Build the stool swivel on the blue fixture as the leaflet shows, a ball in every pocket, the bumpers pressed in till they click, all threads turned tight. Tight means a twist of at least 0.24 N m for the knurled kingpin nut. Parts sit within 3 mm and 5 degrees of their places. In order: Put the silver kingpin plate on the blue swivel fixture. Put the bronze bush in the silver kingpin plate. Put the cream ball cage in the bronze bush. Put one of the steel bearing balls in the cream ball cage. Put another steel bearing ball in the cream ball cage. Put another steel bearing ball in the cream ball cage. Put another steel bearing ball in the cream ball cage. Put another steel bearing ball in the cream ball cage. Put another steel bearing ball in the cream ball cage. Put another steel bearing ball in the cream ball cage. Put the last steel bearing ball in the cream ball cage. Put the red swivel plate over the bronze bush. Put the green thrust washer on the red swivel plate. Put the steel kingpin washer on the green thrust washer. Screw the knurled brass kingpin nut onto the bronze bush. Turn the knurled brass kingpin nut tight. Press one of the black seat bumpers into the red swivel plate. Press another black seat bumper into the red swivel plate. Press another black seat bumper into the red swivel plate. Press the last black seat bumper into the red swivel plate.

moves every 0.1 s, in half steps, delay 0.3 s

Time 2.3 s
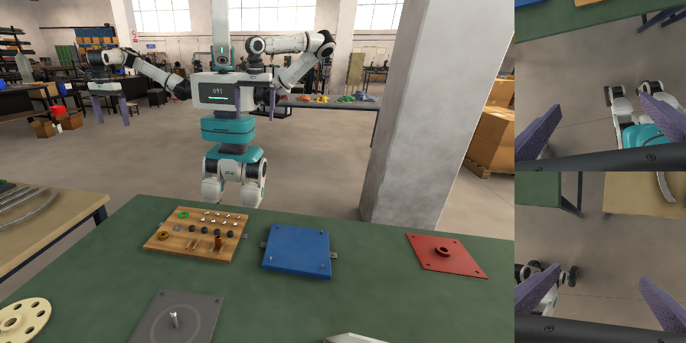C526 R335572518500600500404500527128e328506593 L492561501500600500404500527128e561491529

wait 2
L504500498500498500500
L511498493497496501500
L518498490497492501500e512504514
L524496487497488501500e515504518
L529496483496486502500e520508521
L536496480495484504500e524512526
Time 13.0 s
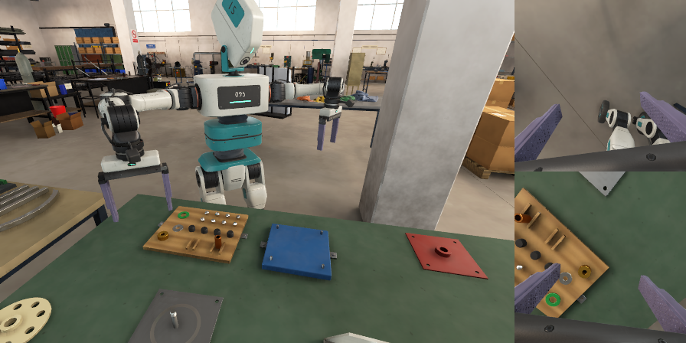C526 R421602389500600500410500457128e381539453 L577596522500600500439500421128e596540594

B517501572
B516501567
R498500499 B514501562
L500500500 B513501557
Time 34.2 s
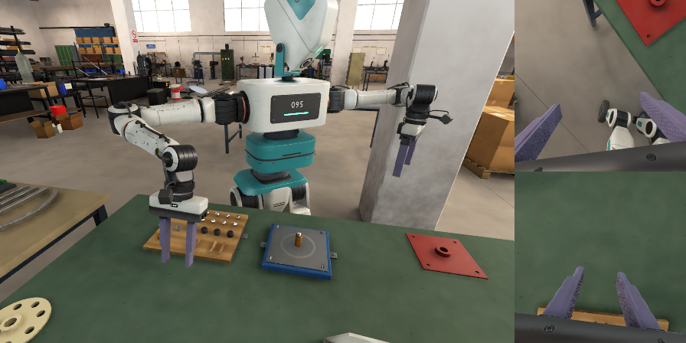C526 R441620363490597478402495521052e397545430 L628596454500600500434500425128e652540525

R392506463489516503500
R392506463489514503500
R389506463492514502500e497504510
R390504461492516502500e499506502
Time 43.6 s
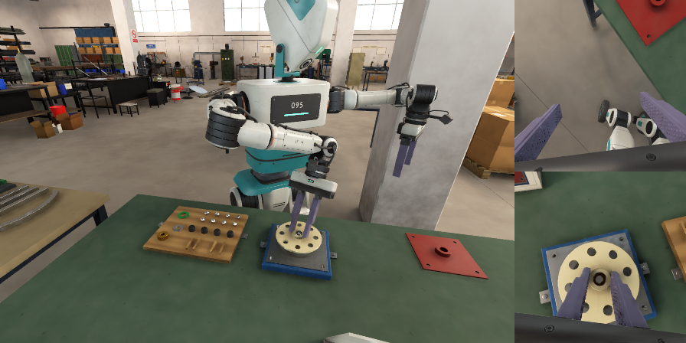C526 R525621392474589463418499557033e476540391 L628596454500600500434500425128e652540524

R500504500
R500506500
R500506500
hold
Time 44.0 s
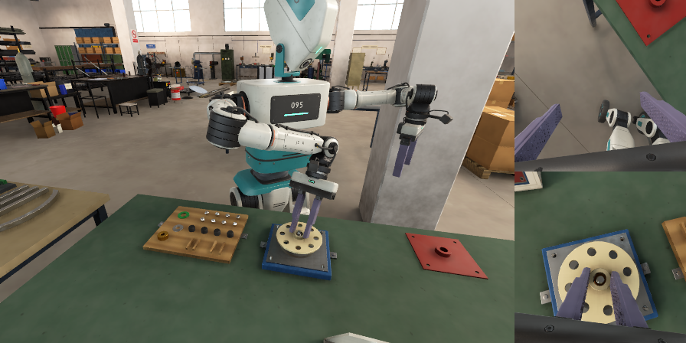C526 R526621392473589463418499557033e476540391 L628596454500600500434500425128e652540524

hold
hold
R500514500
R500530500
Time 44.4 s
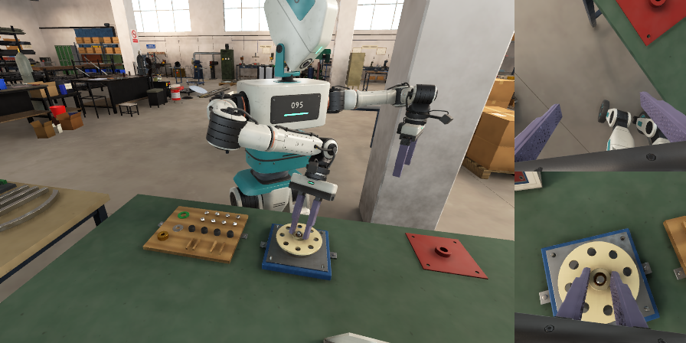C526 R525622392474589463418500557033e476541391 L628596454500600500434500425128e652540524

R500532500
R500524500
R500514500
hold
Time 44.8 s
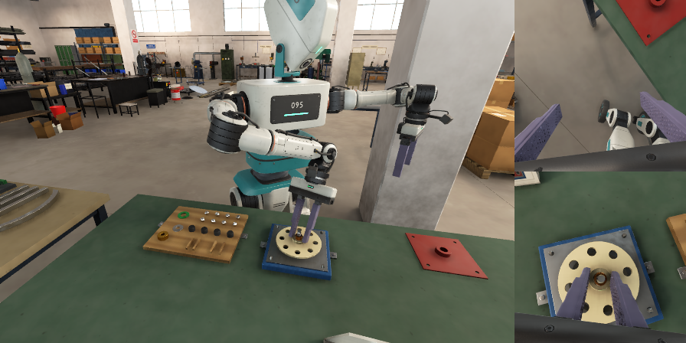C526 R525626392474589463418500557033e477543391 L628596454500600500434500425128e652540524

hold
R500502500500500500511
hold
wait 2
R500500500
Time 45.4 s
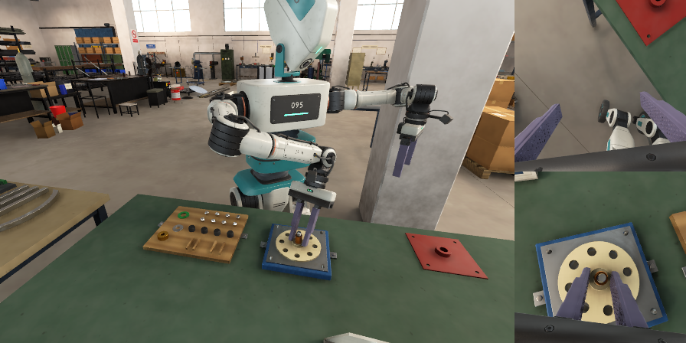C526 R525629392473589462418500557033e477545391 L628596454500600500434500425128e652540524

hold
R500494500
R500466500e496476500
R496438500503500499500e480458498
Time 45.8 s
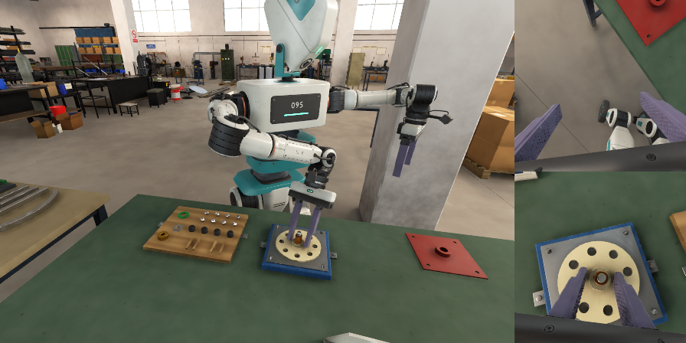C526 R525629392474589462418500557044e477545391 L628596454500600500434500425128e652540524

R478436501513494494500
R457450502522488487500
R427468500527486486500
R407484500527484486500
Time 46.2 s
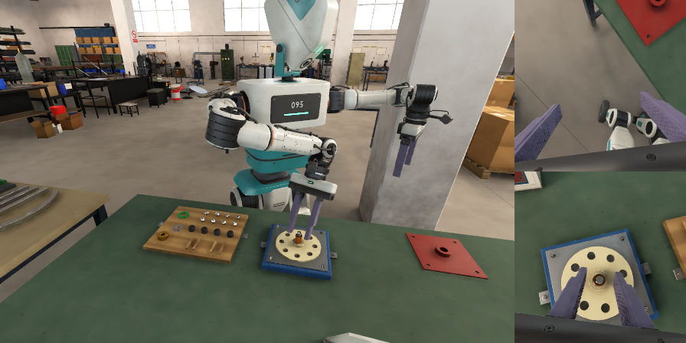C526 R525620392475590464418500557044e476540391 L629596454500600500434500425128e652540524

R397494501527484486500
R397494501527484486500
R410494502529486487500e369504566
R431494502526486488500
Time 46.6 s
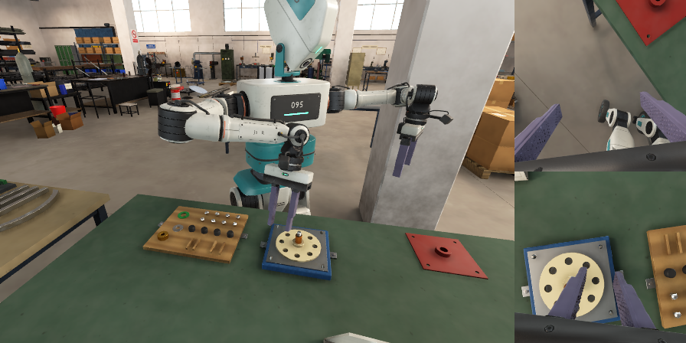C526 R508614392488597480411499546044e447537392 L628596454500600500434500425128e652540525

R462496501517492491500
R487500499
hold
R500500500
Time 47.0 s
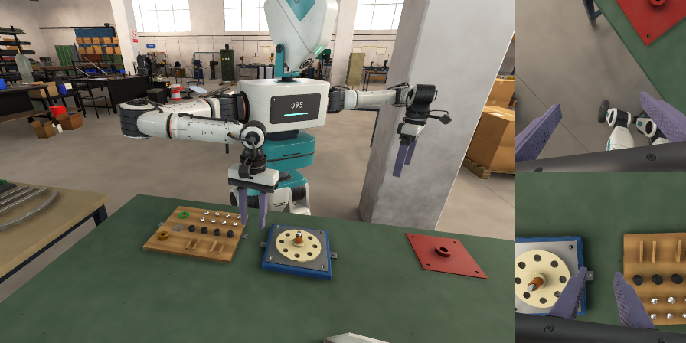C526 R491612393500600498407501537044e418539405 L628596454500600500434500425128e652541525

hold
B500500496
B500500488
B500500479
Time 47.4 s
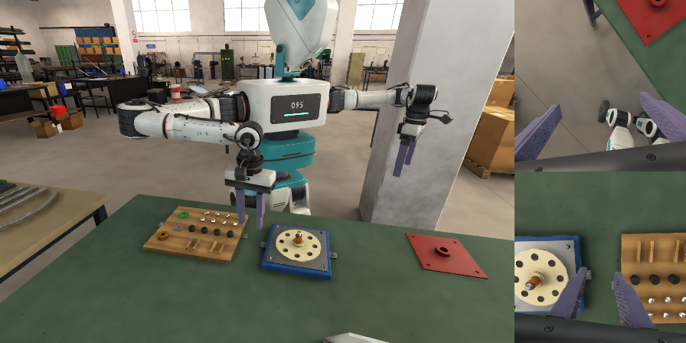C526 R490612393500600500407500537044e416539407 L628596454500600500434500425128e652540524

L498500499 B500500470
R497500501 B500500462
B500500455
B500500448
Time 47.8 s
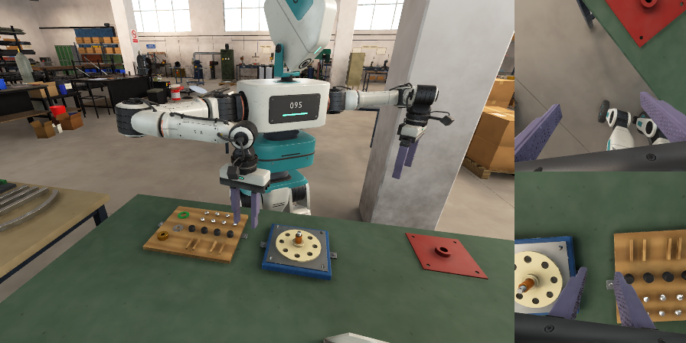C526 R484612394500600500409500542044e411539413 L625596448500600500430500429128e653540516

B500500441
L498500499 B500500435
B500500430
B500500426
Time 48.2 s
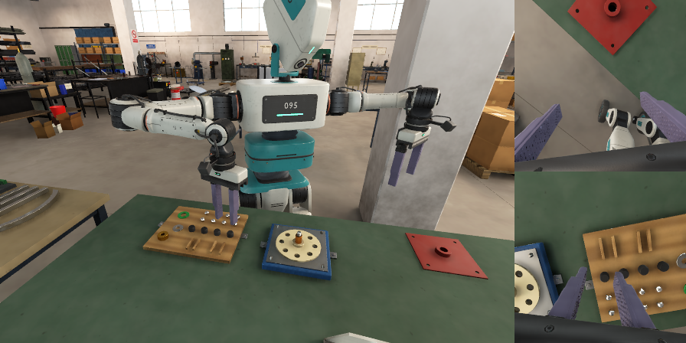C526 R469612399500600500416500554044e401539425 L617596434500600500421500439128e654540501

B500500423
R499500502 B500500420
B500500419
B500500418
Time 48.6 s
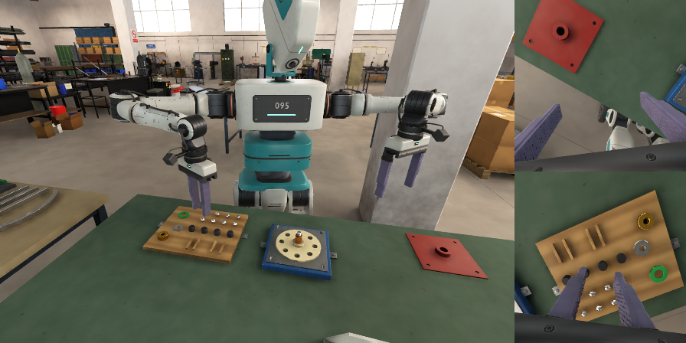C526 R445612413500600500431500573044e385539458 L597596411500600500408500460128e648540464

B500500418
B500500420
B500500422
B500500425
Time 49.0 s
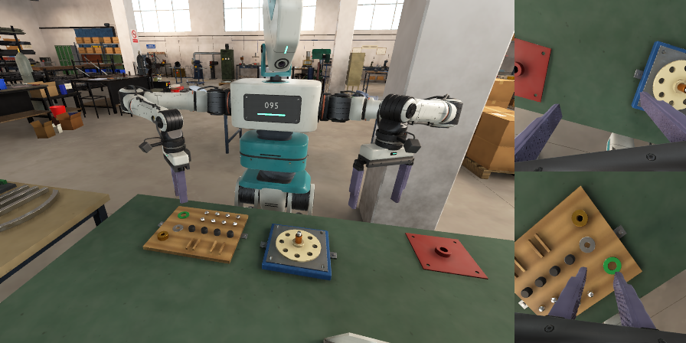C526 R428612431500600499449501586044e378539483 L575596395500600500402500481128e638540440

B500500429
B500500434
B500500439
B500500446
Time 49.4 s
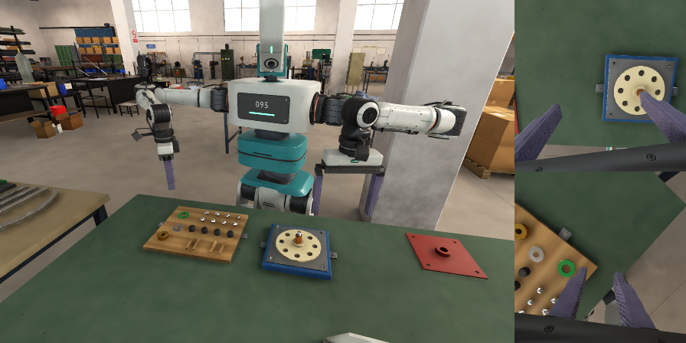C526 R412612456500600499472501596044e378539523 L545596383500600500400500507128e615540407

B500500453
R499500497 L501500498 B500500460
B500500468
B500500476
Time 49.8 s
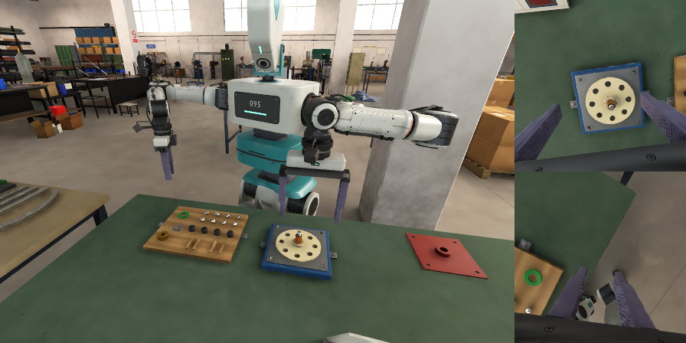C526 R406612472500600499487501599044e382539541 L526596380501600500402501522128e601540394

L502500501 B500500485
R501500498 B499500494
L503500499 B491500499
B477500500
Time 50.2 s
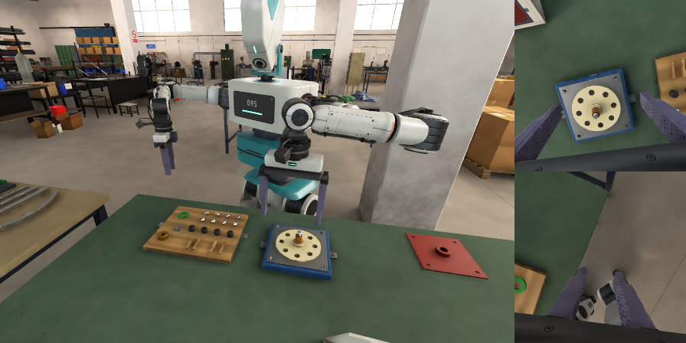C526 R403612482500600499496501600044e387539554 L515596379501600500405501531128e590540386

B463500500
B456500500
B460500499
B473500499
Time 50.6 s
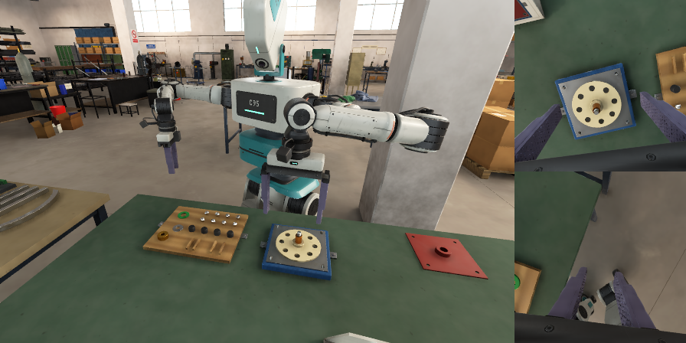C526 R407613486500600500497500600044e390539558 L519597384501600500405501531128e592540388

B490500501
B500500507
B502500517
L500500500 B501500528
